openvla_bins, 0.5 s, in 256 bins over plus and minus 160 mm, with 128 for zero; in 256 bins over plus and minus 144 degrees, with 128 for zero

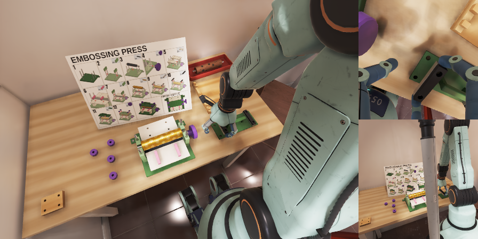R 155 30 669, 0 49 87, 93 -32 18, 79, tips 0 -46 147, 44 21 147, -44 21 147. Base. Head -22 60. Camera 642, 0 -50 -87

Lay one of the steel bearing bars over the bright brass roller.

128 127 127 128 128 128 115 128 128 128 128 128 128 128 128 128 128 128 128 128 128
